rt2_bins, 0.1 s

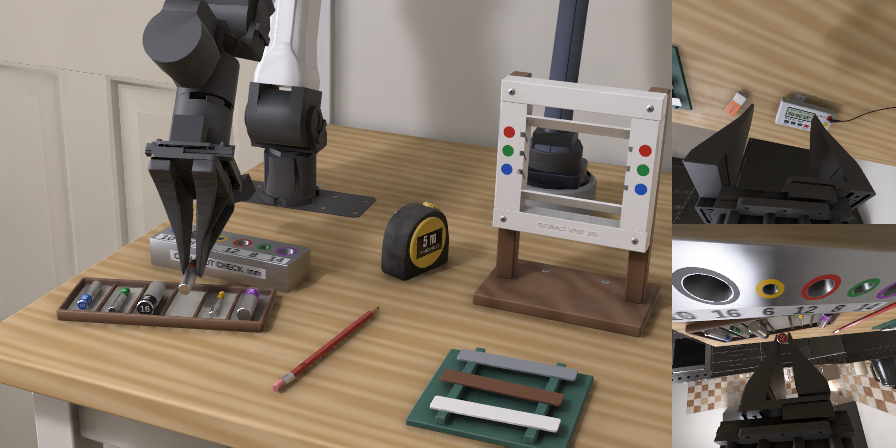R 353 -276 39, 66 16 -74, -24 97 0, 11. L 396 294 109, -1 0 -100, -1 100 0, 75. Camera 1210 193 477, -87 -33 -38, -36 93 1

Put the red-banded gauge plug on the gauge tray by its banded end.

0 129 128 123 128 130 128 253 128 128 128 128 128 128 0
